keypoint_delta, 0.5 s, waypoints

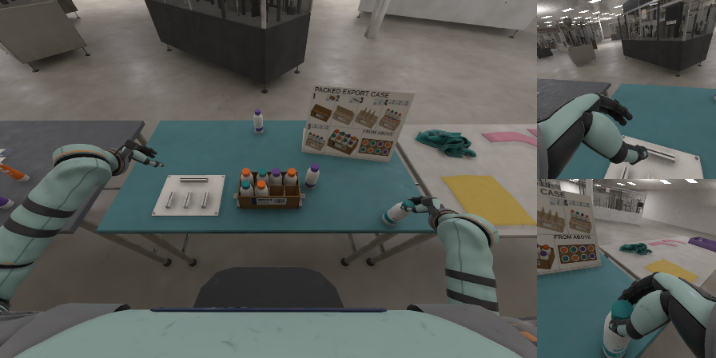R 463 527 283, -29 82 50, 87 0 50, 25, tips 13 20 104, 20 56 105, 5 58 105. L -348 408 378, 43 82 39, 67 0 -74, 44, tips 13 -11 105, 20 -67 105, 5 -68 105. Base. Head 0 53. Camera 651, 0 80 59, 100 0 0

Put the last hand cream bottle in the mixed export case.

R453461516498501491466500485t501514496i499492498m500493498 L500500500503500496497500503t500500500i500500500m500500500 B500500500
